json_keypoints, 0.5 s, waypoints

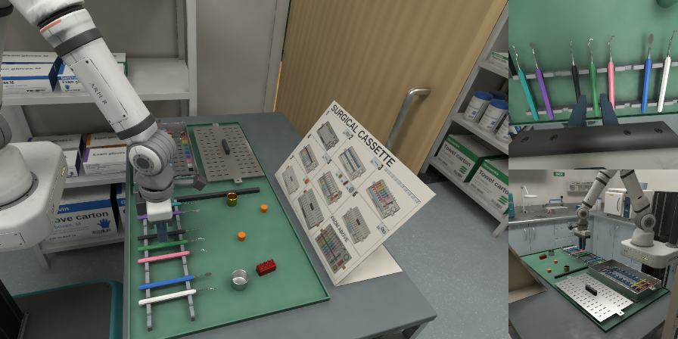R 428 -200 67, 0 0 -100, 0 -100 0, 21. Base. Camera 436 -720 640, 29 75 -60, 95 -29 10
{"arm": {"points": [427.3, -200.3, 186.9, 427.5, -179.0, 67.0, 427.7, -220.5, 66.8]}, "base": [0.0, 0.0, 0.000]}

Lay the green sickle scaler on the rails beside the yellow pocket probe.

{"arm": {"points": [428.3, -201.9, 149.1, 428.5, -181.3, 29.1, 428.6, -222.8, 29.1]}}
